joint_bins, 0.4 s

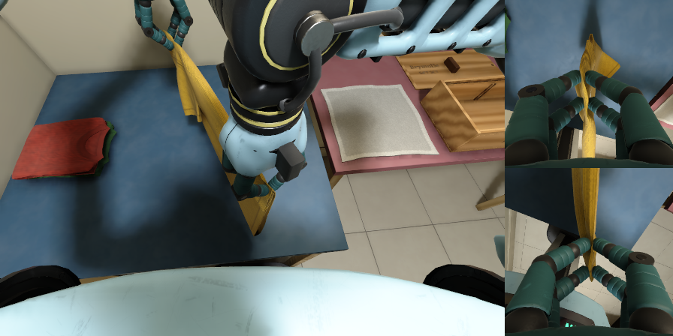R joints 105 19 -73 125 -66 99 -9, 253 -11 1030, 1 0 -100, 48 -88 0, 0, tips 19 -5 131, 19 11 131, -19 10 128, -19 -6 128. L joints 106 26 -91 64 -79 101 -22, 571 164 1030, 1 0 -100, 48 -88 1, 0, tips 18 2 130, 19 -15 131, -19 -12 130, -19 5 130. Torso joints 627. Base. Head 0 62. Camera 119 0 1308, 47 0 -88, 0 -100 0

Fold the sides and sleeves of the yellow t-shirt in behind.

143 158 136 136 151 132 80 0 128 128 128 128 128 128 128 128 128 128 128 128 144 149 125 161 143 135 174 0 128 128 128 128 128 128 128 128 128 128 128 128 128 128 128 128 128 128
